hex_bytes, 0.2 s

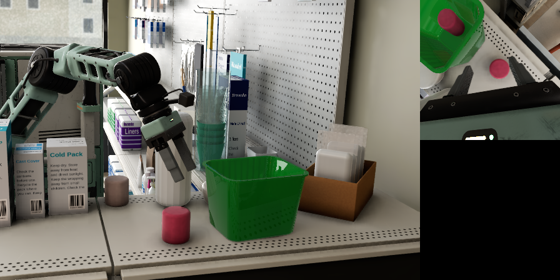R -42 324 1087, 46 88 -12, -27 1 -96, 72. Camera 477, 1 23 97, 100 -4 0

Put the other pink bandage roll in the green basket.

6F586988579B7308C257A
